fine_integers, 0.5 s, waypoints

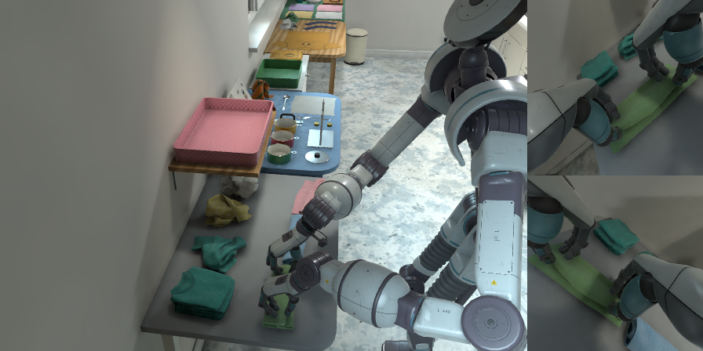R 558 210 784, -6 -1 -100, 98 18 -6, 17, tips 22 40 153, 30 78 154, 6 77 155. L 554 371 781, -7 1 -100, -98 17 7, 17, tips 21 -39 153, 30 -77 154, 5 -77 154. Base. Camera 456 1285 1892, 13 -82 -56, -99 -15 -1
55765,20988,78394,-19822,-23788,715,1726,2157,3951,15309,2975,7770,15450,610,7663,15453,55365,37137,78069,19986,-23620,-794,1740,2134,-3906,15312,2969,-7705,15410,548,-7667,15437,0,0,0

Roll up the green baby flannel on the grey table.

55755,20992,79296,-19820,-23789,712,1716,2158,3985,15339,2976,7685,15472,612,7614,15458,55354,37110,78990,19984,-23620,-791,1714,2136,-3999,15316,2969,-7603,15409,555,-7653,15459,25,15,-2
